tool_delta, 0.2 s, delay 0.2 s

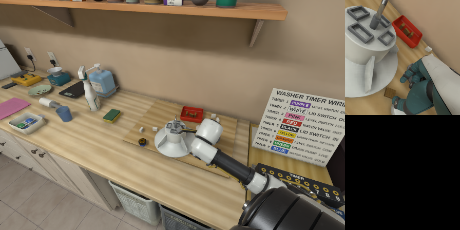R 123 570 467, 0 100 0, 13 0 99, 18, tips 15 24 124, 15 71 126, 6 44 74, -10 40 66, -21 39 60. Base. Head -35 40. Camera 1537, 0 65 76, 100 0 0

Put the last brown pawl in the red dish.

R498494509500500503500t500500500i500500500m500500500r500500499l500500500 B500500500
